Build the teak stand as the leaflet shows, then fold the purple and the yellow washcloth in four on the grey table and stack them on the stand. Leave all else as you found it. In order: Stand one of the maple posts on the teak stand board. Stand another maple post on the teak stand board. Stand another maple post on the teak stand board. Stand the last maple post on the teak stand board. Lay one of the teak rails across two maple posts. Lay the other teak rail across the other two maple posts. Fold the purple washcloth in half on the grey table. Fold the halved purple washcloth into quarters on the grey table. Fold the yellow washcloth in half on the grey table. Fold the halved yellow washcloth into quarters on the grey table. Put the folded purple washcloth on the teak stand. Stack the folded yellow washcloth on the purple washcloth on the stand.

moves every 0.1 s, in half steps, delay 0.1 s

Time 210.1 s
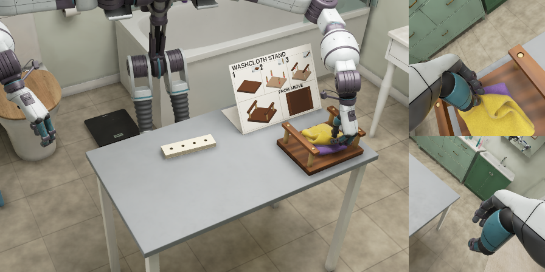C540 R371778579500600500566500425041t521528653i534589654m509588654e297721696 L635835647482593532455464582000t515454653i534438654m508432654e628749765

L500500500498500499500
hold
hold
L505500495
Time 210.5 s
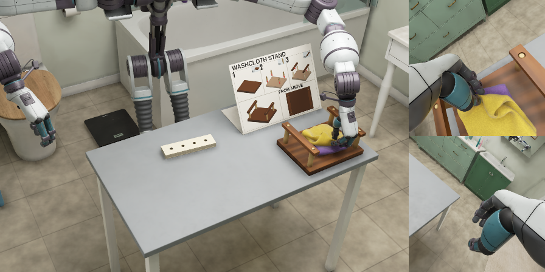C540 R371778579500600500566500425041t521528653i534589654m509588654e297721696 L635836647483594530455465582000t515454653i534438654m508432655e628749765

L510500489e499498488
L510500485e500498484
L511500487
L505504495
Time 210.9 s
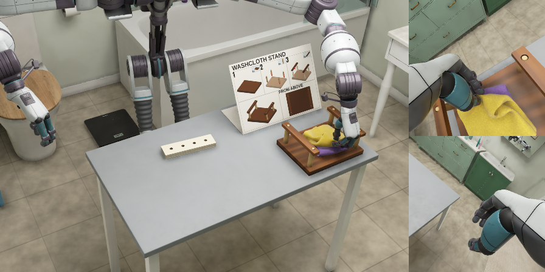C540 R371777579500600500566500425041t521528653i534589654m509588654e297720696 L637835645483594530455466582000t515454653i534438654m508432655e627749763

hold
hold
hold
hold
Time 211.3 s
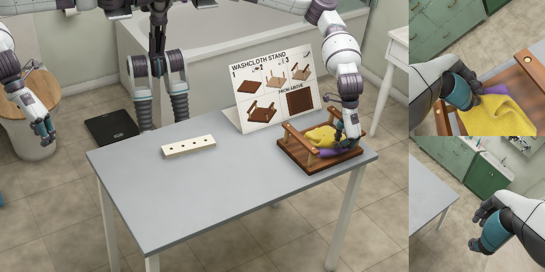C540 R371777579500600500566500425041t521528653i534589654m509588654e297721696 L638836644483594530455465582000t515454653i534438654m508432655e627749763

Lm500512494
Lt507484495i498501499m501504497
Lt506505499i501484501m501489499
Lt505520501i500476501m500479500
Lt505524501m499480500
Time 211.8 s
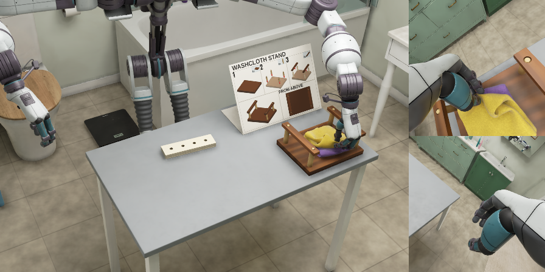C540 R371778579500600500566500425041t521528653i534589654m509588654e297721696 L637836644483594530455466582001t517453652i534433654m509429654e627749763

Li499483500m500486501
Lt500507500i499492500m500495500
hold
Lt500499500
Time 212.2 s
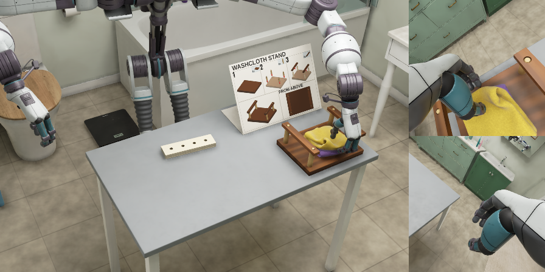C540 R371778579500600500566500425041t521528653i534589654m509588654e297721696 L637836644483594530454466582045t522476653i534410655m509409654e627749763

hold
L500498500t500497500i500502500m500501500
L500484500t500497500
L499468498t500492499i500504499m500503499
L499452498t500499500i500501500m500502500
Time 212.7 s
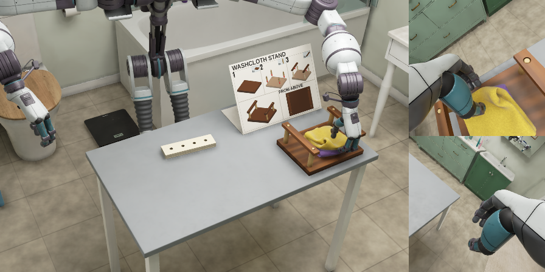C540 R371778579500600500566500425041t521528653i534589654m509588654e297721696 L638834644483594530454466582042t522473653i533411655m509410654e628749763

L499442502498500499500
L498422509493500496500
L495406514488500493500
L494396522483500490500
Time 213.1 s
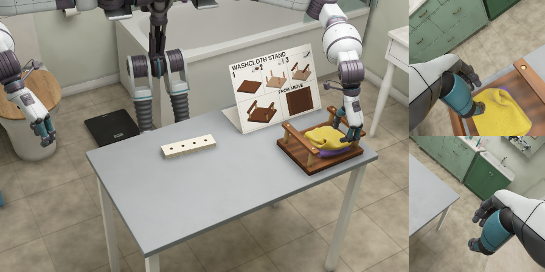C540 R371778579500600500566500425041t521528653i534589654m509588654e297721696 L637820645485595526454470583039t521472653i533411655m509412654e629745766

L492396531481500491500
L488400542481500491500
L487406551480500489500
L484422566480500489500
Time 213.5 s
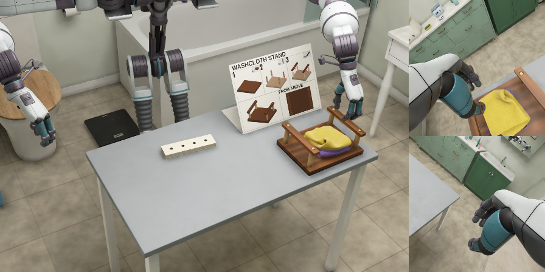C540 R371778579500600500566500425041t521528653i534589654m509588654e297721696 L636799652493599513452486586040t521472653i533411655m509412654e629735781

L483442577483500492500
L482476581488500495500
L483506577491500496500
L490526556
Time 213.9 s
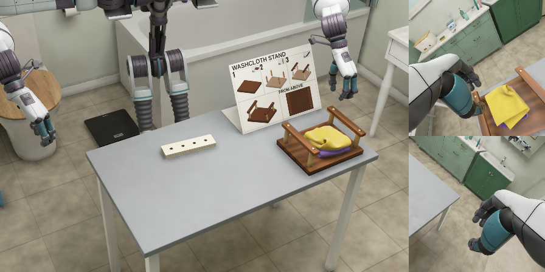C540 R371777579501600500566500425041t521528653i534589654m509588654e297721696 L632789667500600501451499587040t521472653i533411655m509412654e626720802

L496528530
L499520511
hold
L500500500
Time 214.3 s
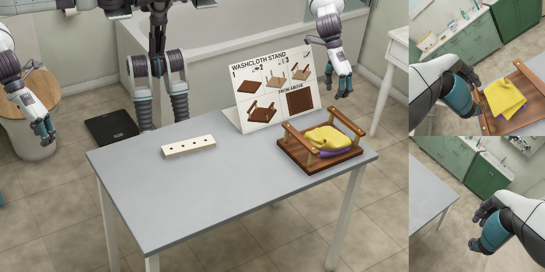C540 R371778579500600500566500425041t521528653i534589654m509588654e297721696 L631793673500600500451500587040t521472653i533412655m509412654e623715810

hold
hold
hold
L495518489505500503500t500497500i500504500m500503500
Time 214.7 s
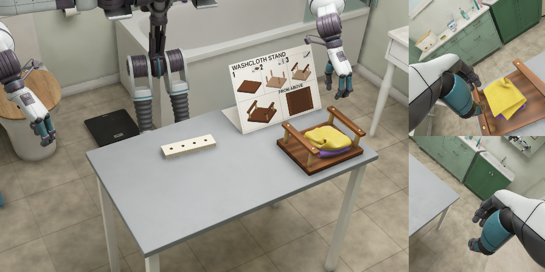C540 R371777579500600500566500425041t521528653i534589654m509588654e297721696 L631793673500600500451500587040t521472653i533412655m509412654e623715810

L488538476512500505500t500493500i500507500m500507500
L482560463517500510500t500490500i500510500m500510500
L480572456520500511500t500489500m500511500
L476580455522500513500t500496500i500506500m500505500
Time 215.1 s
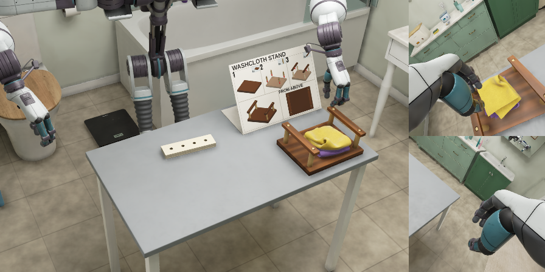C540 R371778579500600500566500425041t521528653i534589654m509588654e297721696 L628802668495599509452490587024t522464653i533420655m509420654e626721803

L474580455524500512500t500496500i500505500m500504500e514568412
L476576455522500513500t500498499i500503499e509560411
L479572458519500509500t501492498i500505499m500504499
L484566471514500507500t499500500i500501500m501500500
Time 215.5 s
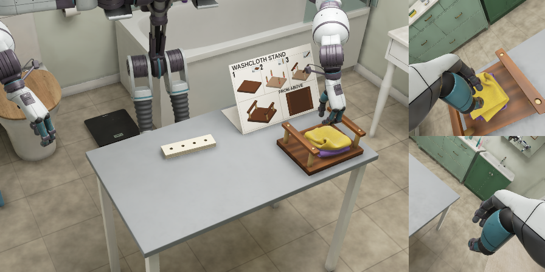C540 R371778579500600500566500425041t521528653i534589654m509588654e297720696 L623818659485596525453471584013t522459653i533425654m509425654e629735784

L491554482507500504500t500497499i500502499m500502499
L497546490502500501500t499503501i500498500m500499500
L498544494
L503530489m500499501
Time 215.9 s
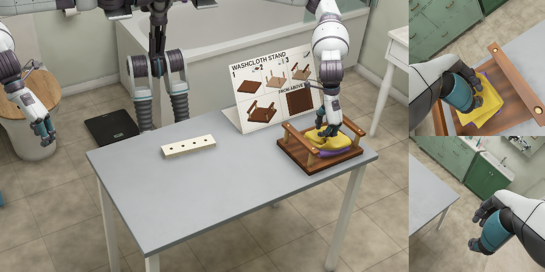C540 R371778579500600500566500425041t521528653i534589654m509588654e297721696 L621830656483594530454465582010t522457653i533426654m509426654e629743775

L507516481
L510506475
L509502473
L510500475
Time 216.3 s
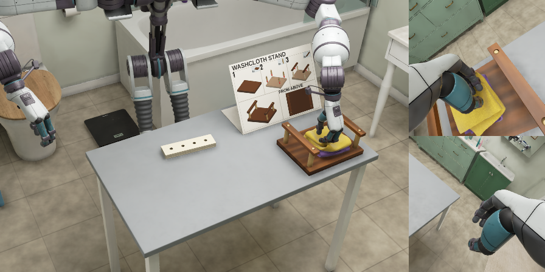C540 R371778579500600500566500425041t521528653i534589654m509588654e297721696 L622833652483594530454465582013t521459653i533425654m509425655e628746771

L510500475
L510500475
L510500475
L509502473
